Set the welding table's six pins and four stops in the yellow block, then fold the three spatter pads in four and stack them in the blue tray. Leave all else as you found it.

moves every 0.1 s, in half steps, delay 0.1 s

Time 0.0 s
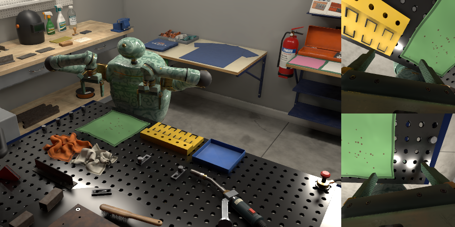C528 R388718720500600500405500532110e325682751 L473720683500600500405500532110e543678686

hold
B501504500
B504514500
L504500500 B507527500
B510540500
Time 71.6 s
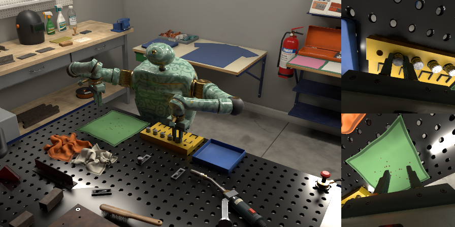C528 R400721694500600500441500581042e357691748 L510747638500600501417500556025e581699648

L501502502
hold
hold
L500498500500500500500
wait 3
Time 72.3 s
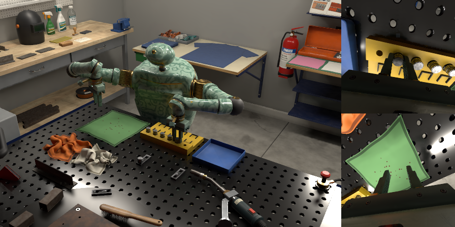C528 R400721694500600500441500581042e357691748 L510747638500600500417500556025e581699648

L501500502500500500510
hold
hold
hold
L501496502
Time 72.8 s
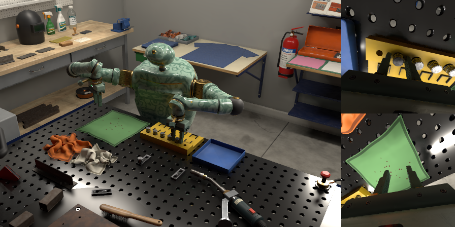C528 R400721694500600500441500581042e357691748 L510747638500600501417500556035e581699648

L501484502
L500468500
L496450498
L487442494500500500507
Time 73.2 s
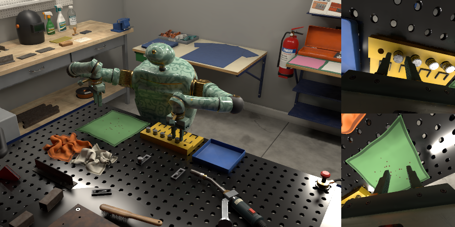C528 R400721694500600500441500581042e357691748 L510743638500600501417500556035e581697648

L465454477
L445472458
L434490448
L431500446
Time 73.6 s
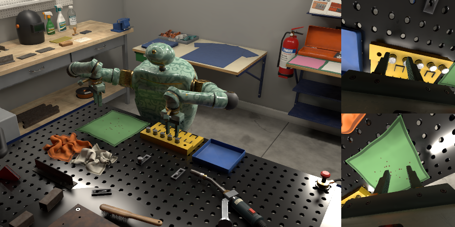C528 R400721694500600500441500581042e357691748 L502734631500600501417500556042e573691646

L431504446
L431504446
L431504446
L431504446e414516493
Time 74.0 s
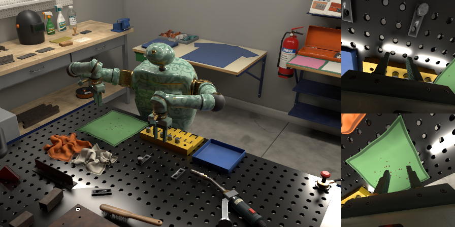C528 R400721694500600500441500581042e357691748 L487735620501600501417500556042e556691642

L428506445
L432510448
L439520453
L450530460
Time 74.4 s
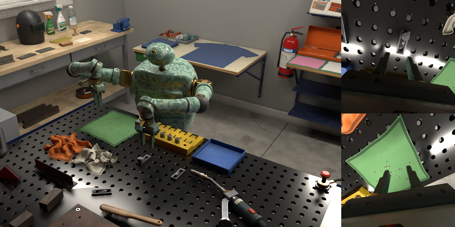C528 R400721694500600500441500581042e357691748 L472737608501600501417500556042e536694642

L464530470
L477524481
L489514490
hold
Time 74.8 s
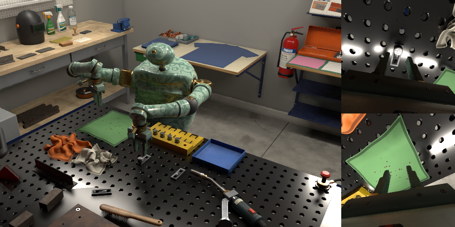C528 R400721694500600500441500581042e357691748 L466742603501600501417500556042e523698644

hold
hold
L500506500498500501497
L500514500498500501497
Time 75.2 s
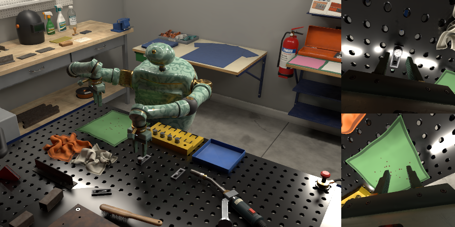C528 R400721694500600500441500581042e357691748 L465743602500600500417500556041e523698644

L500522500
L501528497
L499530498
L500530500
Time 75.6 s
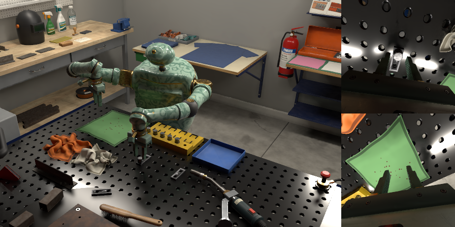C528 R400721694500600500441500581042e357691748 L465748602500600500417500556039e524701644

L501524502
L503518501
L501510502
hold
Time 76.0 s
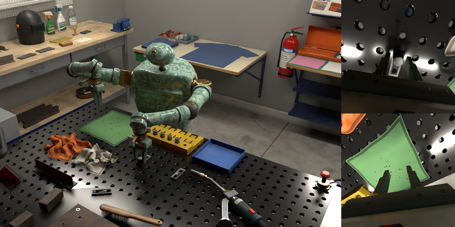C528 R400721694500600500441500581042e357691748 L465753602500600500417500556039e524704643

hold
L500498500500500500473
hold
hold
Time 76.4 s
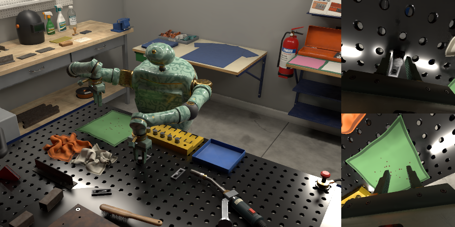C528 R400721694500600500441500581042e357691748 L465754602500600500417500556025e524704643

L501498502
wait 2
L501494502
L501490502
L501484502
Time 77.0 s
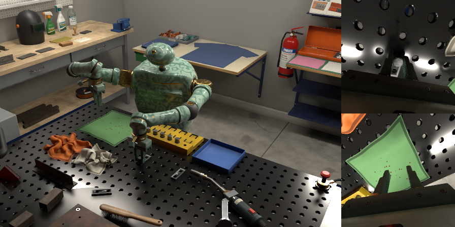C528 R400721694500600500441500581042e357691748 L465753602500600500417500556025e524704643

L501480502
L500476500
L500474500
L501472502
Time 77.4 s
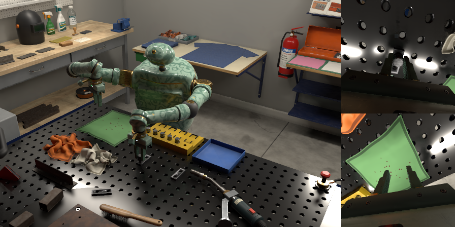C528 R400721694500600500441500581042e357691748 L465749602500600500417500556025e524702644

L501472502
L501472502
L501474502
L499482503
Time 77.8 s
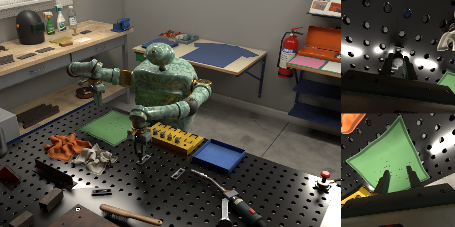C528 R400721694500600500441500581042e357691748 L465744602500600500417500556025e523699644

hold
hold
hold
L506482506
L512468512
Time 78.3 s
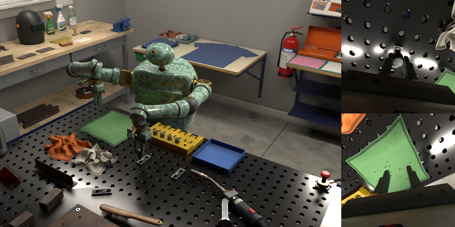C528 R400721694500600500441500581042e357691748 L465742602500600500417500556025e523698644

L533464520
L558472526
L578484530
L592492533
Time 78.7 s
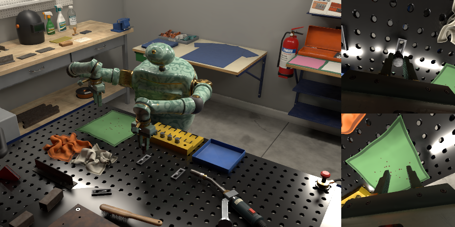C528 R400721694500600500441500581042e357691748 L472736606500600499417501556025e533695642

L597496533
L595496534
L596496536
L596496536
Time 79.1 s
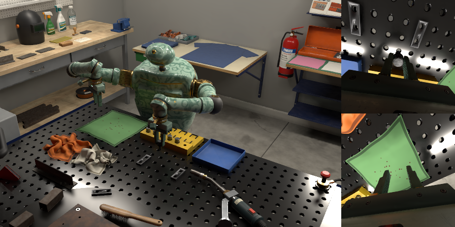C528 R400721694500600500441500581042e357691748 L491735612500600499417500556025e556694642

L595498539
L590500542
L576504550
L559506556
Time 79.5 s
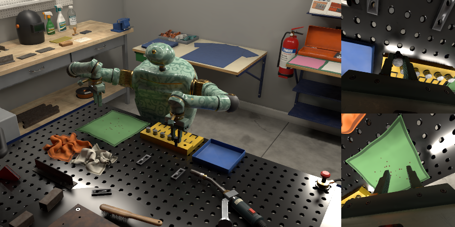C528 R400721694500600500441500581042e357691748 L511735620499600499417500556025e577694647

L540506551
L525506538
L513504522
hold
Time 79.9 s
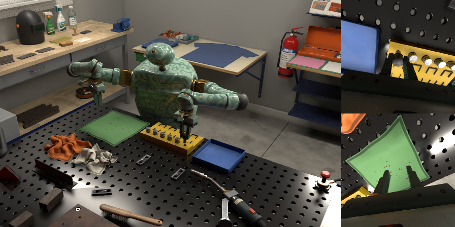C528 R400721694500600500441500581042e357691748 L520736630500600499417500556025e588695652

L501498502
hold
hold
L500502500
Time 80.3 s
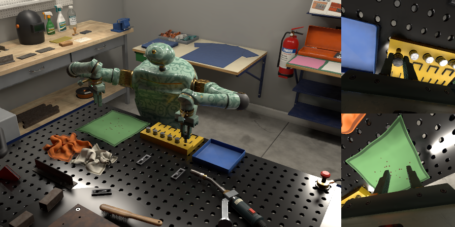C528 R400721694500600500441500581042e357691748 L521737631500600500417500556025e588695653

L497506499
L496510500
L498510501
L501510502500502500500
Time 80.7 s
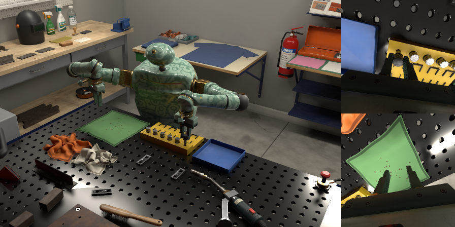C528 R400721694500600500441500581042e357691748 L520739631500600500417500556025e588695652

L501508502
L498506501
L500504500
L501504502
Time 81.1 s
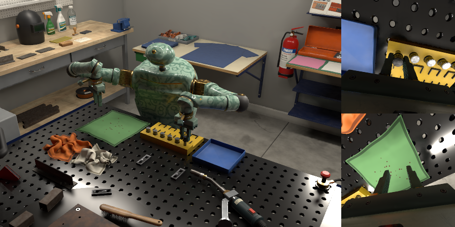C528 R400721694500600500441500581042e357691748 L520741631500600500417500556025e588697652

L501504502
L500504500
L500504500
L501504502
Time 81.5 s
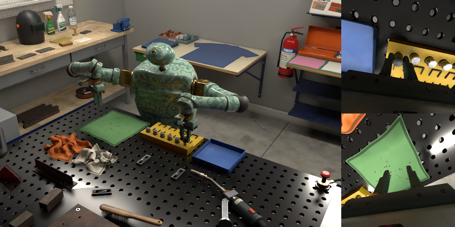C528 R400721694500600500441500581042e357691748 L520742631500600500417500556025e588697652

L501504502
L501506502
L500508500
L500510500
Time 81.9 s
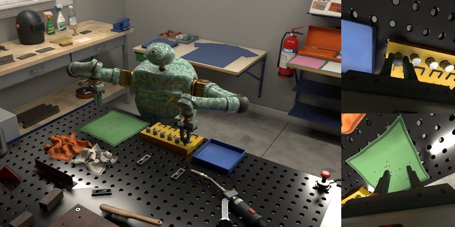C528 R400721694500600500441500581042e357691748 L520743631500600500417500556025e588698652

L501508502
L501506502
L500506500
L500508500
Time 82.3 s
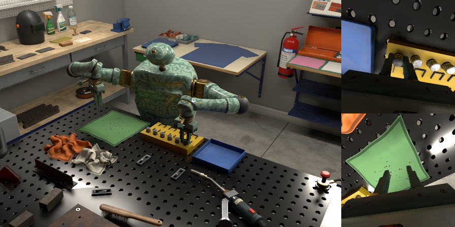C528 R400721694500600500441500581042e357691748 L520745631500600500417500556025e589699652

L501508502
L501506502
L501504502
L500502500
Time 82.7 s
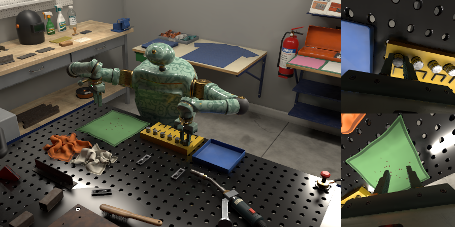C528 R400721694500600500441500581042e357691748 L520747631500600500417500556025e589701652

L500502500
hold
hold
L500498500
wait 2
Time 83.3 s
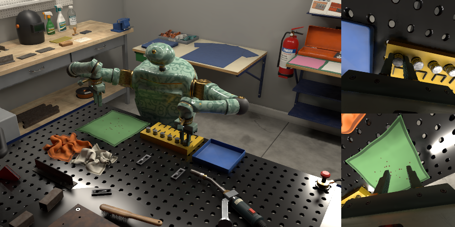C528 R400721694500600500441500581042e357691748 L520747631500600500417500556025e589701652

hold
L500500500500500500510
hold
hold
L501498502
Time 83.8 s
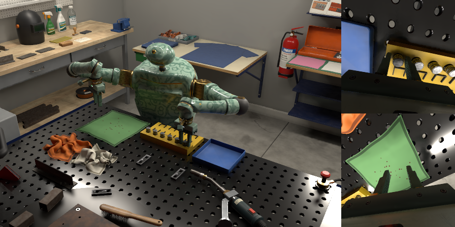C528 R400721694500600500441500581042e357691748 L520748631500600500417500556035e588701652

L501494502
L501482502
L500468500500500500511
L500448496
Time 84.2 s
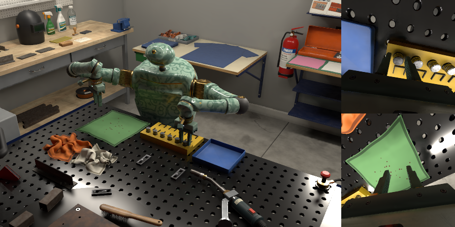C528 R400721694500600500441500581042e357691748 L520745631500600500417500556037e589700652

L498440480
L492458451
L484482423
L482498408
